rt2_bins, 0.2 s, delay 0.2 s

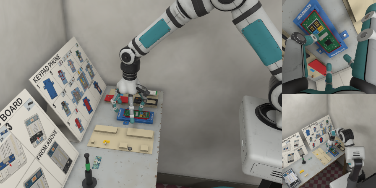R 613 -77 805, 2 1 -100, 99 16 2, 92, tips 0 -54 147, 111 -36 131, 32 43 146, -32 44 146, -113 -36 129. Camera 332 740 1439, 22 -81 -55, -95 -30 5

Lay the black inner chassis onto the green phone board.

0 118 124 129 127 129 128 106 128 128 128 128 128 128 128 128 128 128 128 128 128 128 128
